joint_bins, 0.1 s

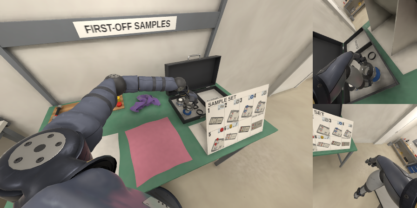R joints 2 77 45 115 84 -103 16, 387 -472 1225, 0 0 -100, 100 0 0, 96, tips 15 -12 123, 21 106 124, 4 106 125, -13 107 122, -28 104 102. L joints 77 34 -90 80 72 -45 15, 648 111 937, 0 0 -100, -81 59 0, 52, tips 16 -13 124, 24 -80 125, 6 -79 125, -10 -43 56, -22 -42 51. Torso joints 746. Base. Head 32 46. Camera 119 42 1459, 59 36 -72, 52 -85 0

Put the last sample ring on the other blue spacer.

128 128 128 128 128 128 128 255 128 128 128 128 128 128 128 128 128 128 128 128 128 128 128 128 128 128 128 128 128 128 100 128 128 128 128 128 128 128 128 128 128 128 128 128 128 128 128 128 128 128 128 128
